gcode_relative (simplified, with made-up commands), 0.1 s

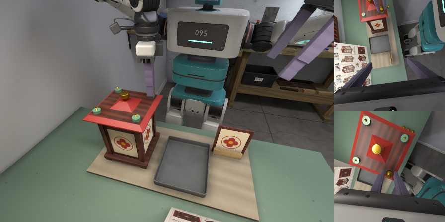R 422 -101 274, 0 0 -100, -94 -34 0, 33. L 386 246 409, 2 -31 -95, -100 -8 0, 128. Base. Camera 840 122 552, -73 -28 -62, -37 93 1

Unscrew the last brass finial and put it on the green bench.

T1 G91 G1 X0.0 Y0.0 Z0.0 A0.0 B0.0 C-3.1 S18.8
